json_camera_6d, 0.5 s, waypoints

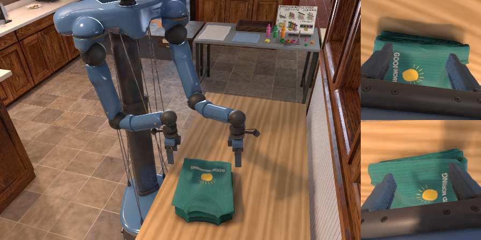R -38 177 1495, 6 84 55, 15 -55 82, 92. L 280 184 1438, 12 86 50, -17 52 -84, 92. Base. Camera 2034, -4 -81 -58
{"right": {"position": [-0.038, 0.177, 1.495], "rotation": [-0.986, -0.031, 0.164, 0.154, -0.549, 0.821], "gripper": 0.092}, "left": {"position": [0.280, 0.184, 1.438], "rotation": [0.978, -0.020, -0.208, -0.168, 0.516, -0.840], "gripper": 0.092}, "base": [0.000, 0.000, 0.000]}

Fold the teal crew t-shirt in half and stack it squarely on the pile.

{"right": {"position": [-0.064, 0.196, 1.467], "rotation": [-0.986, -0.032, 0.164, 0.155, -0.549, 0.821], "gripper": 0.092}, "left": {"position": [0.291, 0.204, 1.403], "rotation": [0.971, -0.051, -0.232, -0.169, 0.536, -0.827], "gripper": 0.092}, "base": [0.000, 0.000, 0.000]}
